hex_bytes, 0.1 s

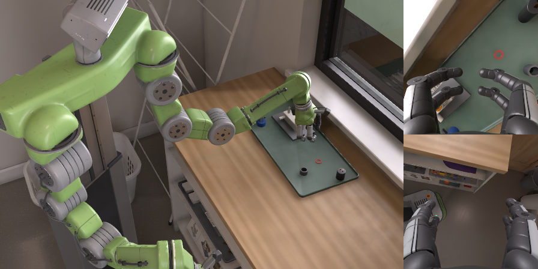R -7 1253 755, 41 90 14, 58 -14 -80, 126, tips 18 -74 147, 18 74 147, -18 74 147, -18 -74 147. L 358 1319 1454, 29 96 5, -38 17 -91, 26, tips 18 21 131, 18 -21 131, -18 -21 131, -18 21 130. Base. Camera 1391, -2 67 74, 100 4 0

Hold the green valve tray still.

80080080080080080000080080080080080080080080080080080080085F89A85C76975D8FCCA3800800800800800800800800800800800800800800800
